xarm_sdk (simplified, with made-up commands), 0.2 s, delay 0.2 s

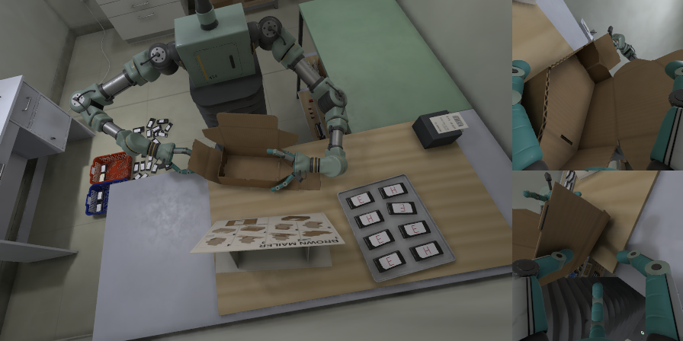R 403 -196 924, 26 83 -50, -15 -47 -87, 69, tips 0 -48 145, 35 20 147, -35 20 147. L 499 115 936, -31 -95 -9, -3 -9 100, 142, tips 0 100 134, 87 -50 135, -87 -49 135. Base. Camera 926 90 1785, -44 -4 -90, 17 98 -13
right.set_servo_cartesian([402.5, -196.4, 924.3, -119.8, -0.2, -17.5])
right.set_gripper_position(414)
right.move_thumb(0.0, -47.9, 144.6)
right.move_index(34.7, 20.2, 147.1)
right.move_middle(-34.6, 20.0, 147.0)
left.set_servo_cartesian([499.2, 115.2, 935.9, 95.1, 0.1, -18.2])
left.set_gripper_position(850)
left.move_thumb(0.0, 100.1, 134.0)
left.move_index(87.4, -49.8, 134.5)
left.move_middle(-86.8, -49.5, 134.7)
base.move(0.0, 0.0, 0.0)

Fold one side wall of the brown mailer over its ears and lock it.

right.set_servo_cartesian([406.4, -199.0, 909.9, -119.9, -0.1, -17.1])
right.set_gripper_position(456)
right.move_thumb(0.0, -51.7, 145.7)
right.move_index(37.1, 21.7, 146.9)
right.move_middle(-36.9, 21.5, 146.8)
left.set_servo_cartesian([499.0, 114.5, 935.9, 95.0, 0.2, -18.3])
left.move_thumb(0.0, 101.3, 133.1)
left.move_index(89.4, -51.8, 132.5)
left.move_middle(-89.8, -52.5, 132.7)
base.move(0.1, 0.1, 0.0)
